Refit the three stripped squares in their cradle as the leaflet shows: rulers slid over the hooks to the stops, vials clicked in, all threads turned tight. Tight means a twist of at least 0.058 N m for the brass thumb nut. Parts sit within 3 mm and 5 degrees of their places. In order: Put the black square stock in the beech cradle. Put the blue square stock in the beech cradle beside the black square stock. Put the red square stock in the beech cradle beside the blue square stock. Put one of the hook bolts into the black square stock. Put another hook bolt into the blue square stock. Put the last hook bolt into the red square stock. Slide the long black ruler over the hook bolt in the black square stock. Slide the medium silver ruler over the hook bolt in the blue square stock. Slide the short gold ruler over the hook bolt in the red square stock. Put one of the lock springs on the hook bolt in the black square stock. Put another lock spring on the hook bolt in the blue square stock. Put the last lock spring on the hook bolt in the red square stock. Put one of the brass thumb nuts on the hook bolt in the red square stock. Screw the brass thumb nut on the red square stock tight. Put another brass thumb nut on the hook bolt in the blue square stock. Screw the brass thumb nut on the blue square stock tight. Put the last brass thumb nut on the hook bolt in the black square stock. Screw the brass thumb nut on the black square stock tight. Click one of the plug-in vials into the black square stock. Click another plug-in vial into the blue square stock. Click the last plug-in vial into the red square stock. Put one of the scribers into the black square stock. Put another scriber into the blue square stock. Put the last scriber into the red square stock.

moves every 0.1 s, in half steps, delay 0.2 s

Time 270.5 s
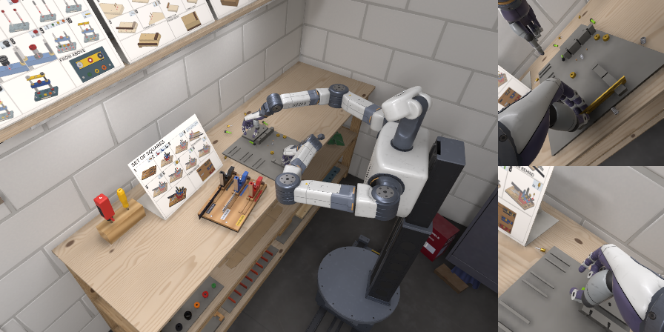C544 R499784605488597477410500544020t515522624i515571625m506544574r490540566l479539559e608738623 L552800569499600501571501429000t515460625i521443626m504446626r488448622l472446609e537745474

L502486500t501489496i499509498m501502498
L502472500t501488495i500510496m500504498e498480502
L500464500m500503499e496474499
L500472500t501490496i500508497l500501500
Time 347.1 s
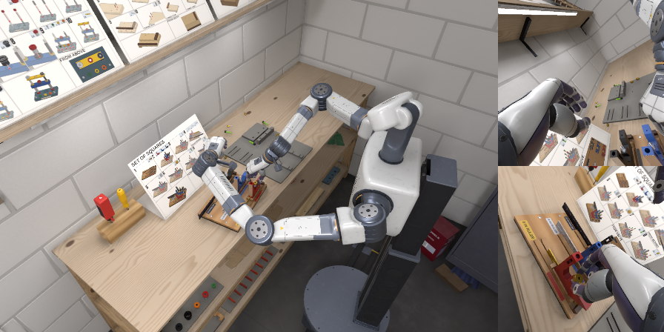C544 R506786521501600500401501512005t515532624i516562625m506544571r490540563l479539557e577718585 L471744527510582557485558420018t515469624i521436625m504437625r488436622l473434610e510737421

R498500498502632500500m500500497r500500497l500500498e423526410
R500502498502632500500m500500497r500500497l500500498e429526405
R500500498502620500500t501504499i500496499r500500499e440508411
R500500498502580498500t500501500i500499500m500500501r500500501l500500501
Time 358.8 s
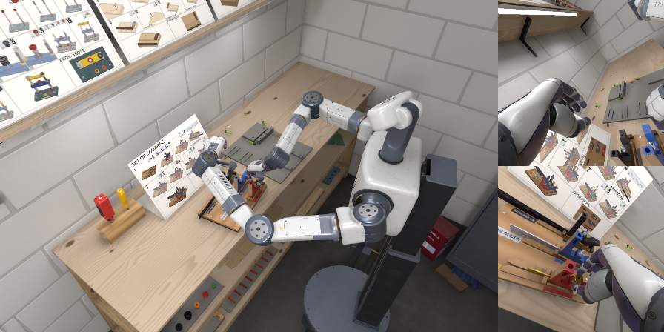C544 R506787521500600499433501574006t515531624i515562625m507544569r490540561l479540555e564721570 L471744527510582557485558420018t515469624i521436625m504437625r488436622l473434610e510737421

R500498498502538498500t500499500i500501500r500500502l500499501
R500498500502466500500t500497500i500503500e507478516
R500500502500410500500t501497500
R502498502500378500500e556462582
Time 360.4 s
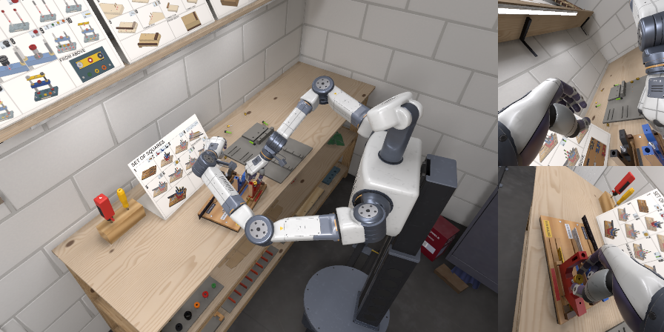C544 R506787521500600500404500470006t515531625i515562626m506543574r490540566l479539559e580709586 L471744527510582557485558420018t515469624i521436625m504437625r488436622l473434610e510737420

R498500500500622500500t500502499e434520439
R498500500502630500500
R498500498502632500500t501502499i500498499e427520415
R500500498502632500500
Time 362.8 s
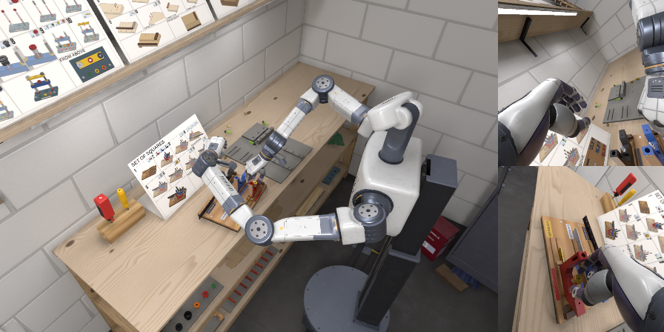C544 R506786521500600500409500460014t515526624i515567625m506544574r490540566l479539559e580706586 L471744527510582557485558420018t515469624i521436625m504437625r488436622l473434610e510737420

R500502500500520500500i500497500e500516502
R502502500500554500500t500499500i499500500
R500500500500584500500t500504499i501496499m500500499r500500499l500500499
R498498498500604500500t500507498i501493498m500500497r500500497l500500497
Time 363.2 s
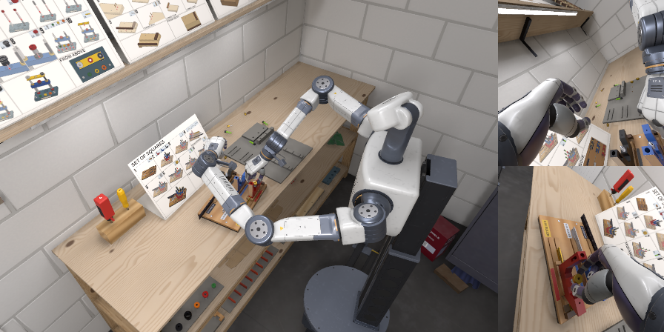C544 R506787521501600500404501473009t515529624i515564625m506543574r490540566l479539559e580709586 L471744527510582557485558420018t515469624i521436625m504437625r488436622l473434610e510737420

R498498498500618500500m500500497e439520446
R498500498502628500500m500500497r500500497l501500497
R498500498502632500500m500500497r500500497e423518412
R500500498502630500500t502505499m500500497r500500497l501501498
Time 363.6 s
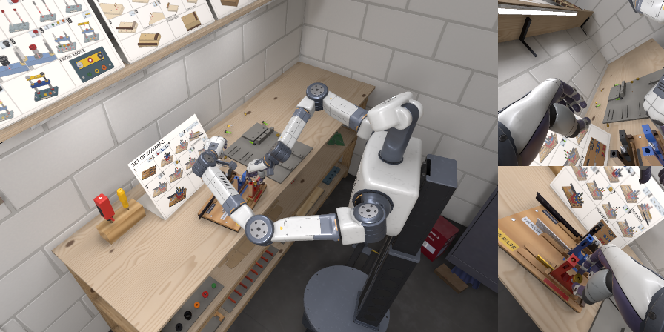C544 R505786522500600499412501547006t514532623i516562624m506544571r490540563l479539556e570713578 L471744527510582557485558420018t515469624i521436625m504437625r488436622l473434610e510737421

R500500498502628500500l500500498
R501500496502592498500t501502500i500498500m500500501r499500500l500499500
R503500496t500499500i500501500r500500502l500499501e478508463
R502500500500474498500t499498500i500501500e506484511
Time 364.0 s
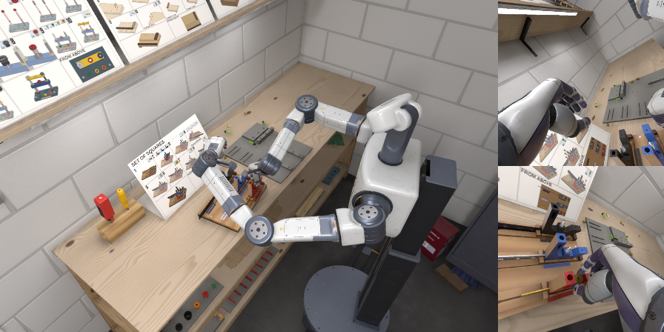C544 R505787521499600500471500596006t515532623i516562625m506544568r490540560l479539554e559720563 L471744527510582557485558420018t515469624i521436625m504437625r488436622l473434610e510738421

R500500502500414500500
R502502502500380500500t500499500e552468577
R502498502500368500500
R502498500500368500500e575476586
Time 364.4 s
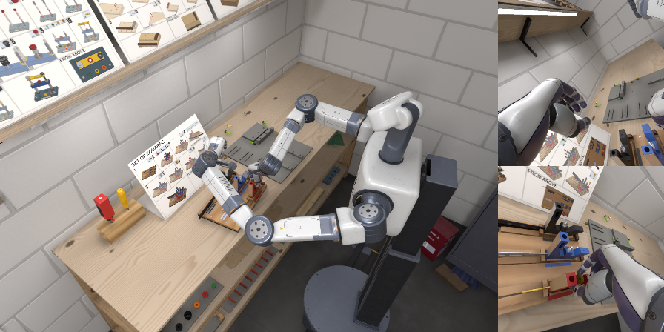C544 R505787521500600500436500577009t514530623i516563625m507544570r491540562l479539555e564716570 L471744527510582557485558420018t515469624i521436625m504437625r488436622l473434610e510737420

R500498500500368500500e573480575
R500498498500382502500m500500501l500500501
R500498500498398502500t500499500i500502500m500500502r500500502l500500502e546470537
R500500500498412500500t501501501i500499501m500500504r499500504l500500504
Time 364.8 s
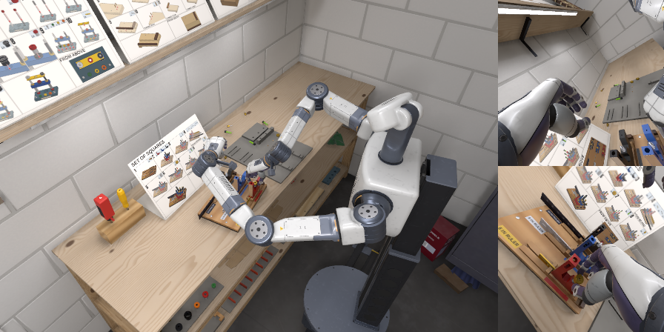C544 R506787521501600501400501502009t514529624i516563625m507544570r491540562l479539555e577711584 L471743527510582557485558420018t515469624i521436625m504437625r488436622l473434610e510737420

R496496501498438502500t501502500i500499500e515464507
Rt501506499i500494499m500500499r500501499l500501500
R500500500498520500500t501508498i501492498m500500497r500500497l501500497e500514502
R502500500500562500500m500500497r500500497l501501497
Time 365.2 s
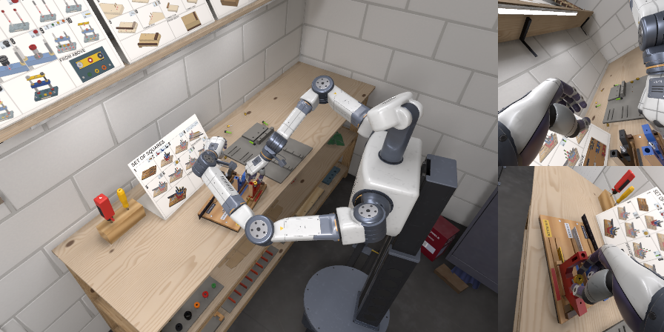C544 R505787521500600500409500460007t515531624i516562625m507544573r490540565l478539559e580705586 L471744527510582557485558420018t515469624i521436625m504437625r488436622l473434610e510737420

R500500500500590500500m500500497r500500497l501501498
R498500500500608500500t501507498m500500497r500500497l501501498e454524463
R498500498500622500500m500500497l500500498
R498500498502630500500m500500497r500500497l500500498e424518420
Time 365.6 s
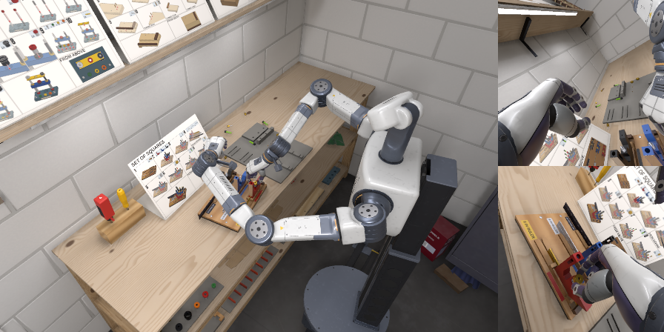C544 R506787521501600499400501510005t515532624i516561625m507544569r490540561l479540555e576711584 L471744527510582557485558420018t515469624i521436625m504437625r488436622l473434610e510737420

R498500498502632500500
R500498500502632500500m500500497r500501498l500501498e430528409
R500500498502624498500t500505499i500495499
R500500498502584498500t500502500i500498500m500500501r500500501l501500500
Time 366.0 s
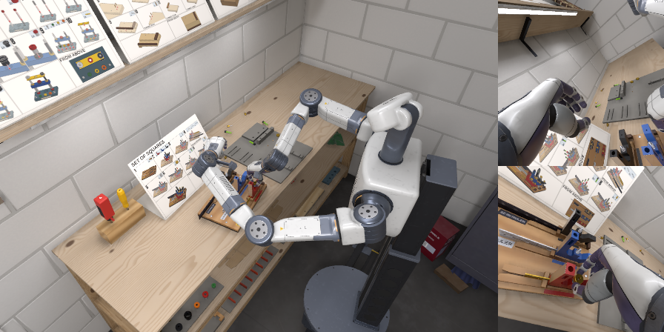C544 R505787521500600499443501582005t515532623i516561625m507544565r490540558l479540553e563716569 L471744527510582557485558420018t515469624i521436625m504437625r488436622l473434610e510737421

R502500498502530498500t500499500i500501500l500499501
R500498500502460500500t501497500i501503500e512480521 Le498500500
R500500502500406500500i500502500
R502500502500376500500e554462578
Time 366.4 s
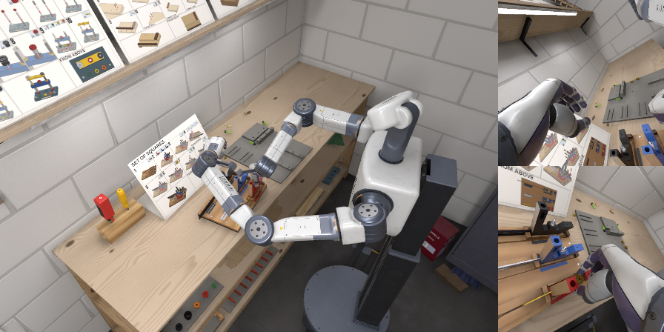C544 R505787521500600500466500594008t515530624i516563625m507544566r490540559l478540553e560718563 L471744527510582557485558420018t515469624i521436625m504437625r488436622l473434610e510737420

R502500500500370500500t500499500i500501500m500500502r500500501l501500502
R502500500500368500500e572476581
R500500500498372500500l500500501
R500498500498386500500t500499500i499501500m500500502r500500502l500500502
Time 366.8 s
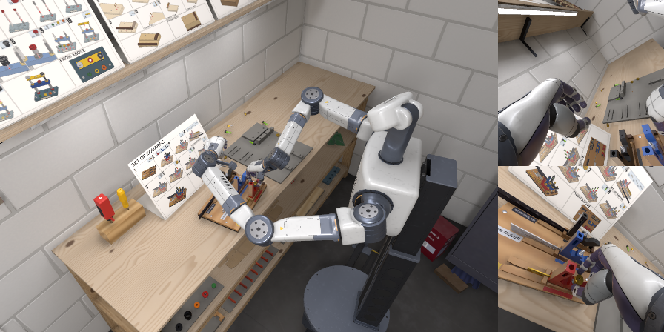C544 R505787521501600501407500538011t515529624i516565625m507544568r490540560l479540555e571713579 L471744527510582557485558420018t515469624i521436625m504437625r488436622l473434610e510737420

R500500500498400502500i499502500m500499503e544470535
R500498500498414502500t500503501i500496500m499500506r500500505l500499505
R498496500498444502500i500496500
R498498500498480502500t500501500i500498500
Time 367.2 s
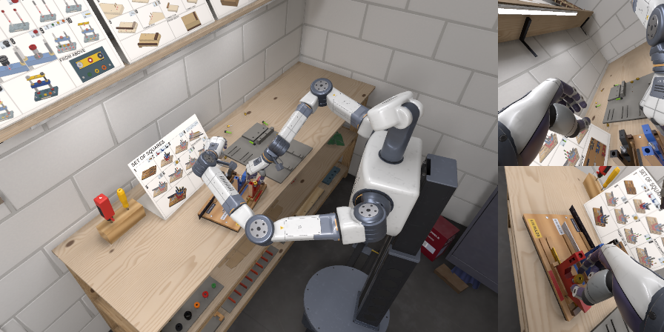C544 R506787521501600501405501469011t515528624i515566625m507543571r490540563l479539557e580707586 L471744527510582557485558420018t515469624i521436625m504437625r488436622l473434610e510737420

R500502500500528500500t500505499i500495499m500501500l501500500
R500502502500568500500t500507498i500493498m500500497r500500497l501500497
R498500500500594500500t500504499i500496499
R498498500500612500500t501504499i501496499m500500497r500500497e449522458
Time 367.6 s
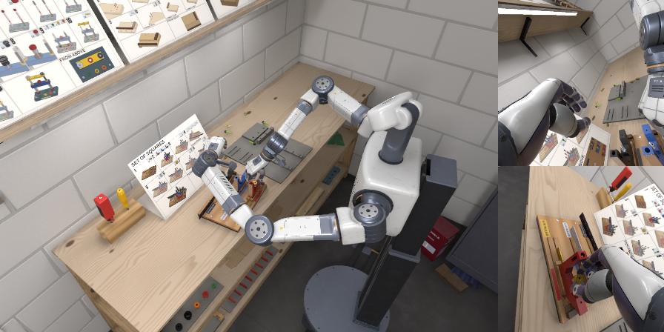C544 R506787521501600500402501478006t515532624i515562625m506544573r490540565l479539559e580708586 L471744527510582557485558420018t515469624i521436625m504437625r488436622l473434610e510737420

R498498500500624500500t501505499i501495499m500500497r500501498l500501498
R498498500502630500500t501506498i501494498m500500497r500501497l500501498e424518418
R498500498502630500500t501507498i501493498m500500497l500501498
R500500498502630498500t501508498m500500497r499500497l500501498e432530410
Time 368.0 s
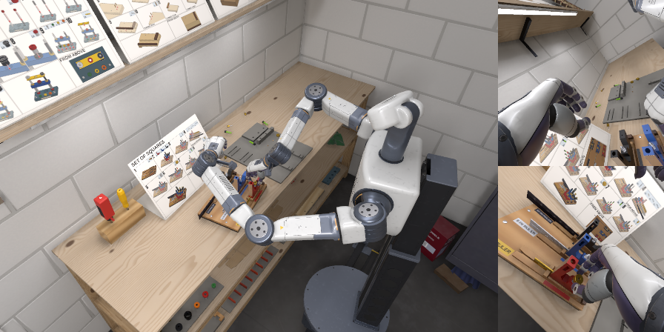C544 R505787521500600499416501554006t515532624i516561625m506544569r491541561l479540556e569713576 L471744527510582557485558420018t515469624i521436625m504437625r488436622l473434610e510737420

R500498498502618498500t500505499i500496499m500500499r500500499l500500499
R502498498502576498500t500501500i500499500m500500501r500500501l500500501
R502500498502518498500t500498500i500501500m500500502
R500500500500448500500t501496500i500503500e519480530
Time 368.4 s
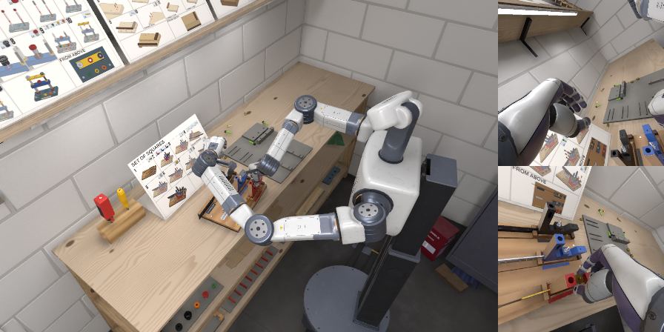C544 R505787521500600500474500597006t515531624i516562625m506544567r490541559l478540554e559719562 L471744527510582557485558420018t515469624i521436625m504437625r488436622l473434610e510736420

R500500502500398500500i500503500
R502500502500372500500e560462583
R502498500500368500500t500499500i500502500m500500502r500500502l501499502
R502500498500366500500t500499500m500499503r500499504l501499503e577476586
